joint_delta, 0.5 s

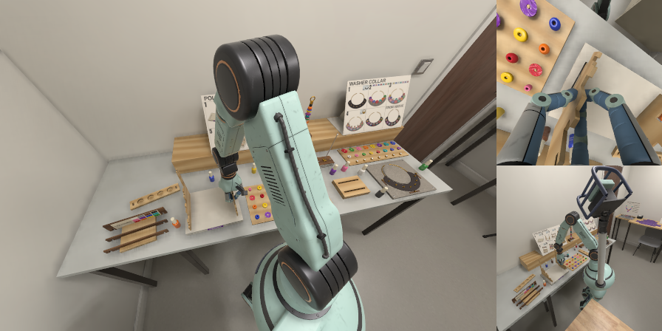R joints 9 27 125 4 29 -73, 356 -54 899, -10 4 -99, 50 87 -2, 1, tips 0 -10 145, 7 5 144, -3 5 145. Torso joints 307. Base. Head -43 49. Camera 27 157 1557, 48 -45 -75, -68 -73 0

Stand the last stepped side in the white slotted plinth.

R498496522495458525532t500527481i471482473m529480469 B500500500 E501500
